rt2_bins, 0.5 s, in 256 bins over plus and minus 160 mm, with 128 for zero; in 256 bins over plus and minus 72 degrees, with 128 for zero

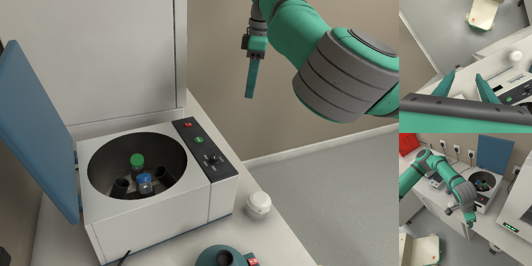R 567 -62 239, 0 0 -100, -15 99 0, 64. Camera 436 643 576, 31 -74 -59, -91 -41 3

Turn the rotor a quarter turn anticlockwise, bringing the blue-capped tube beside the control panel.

0 167 225 135 128 128 155 128
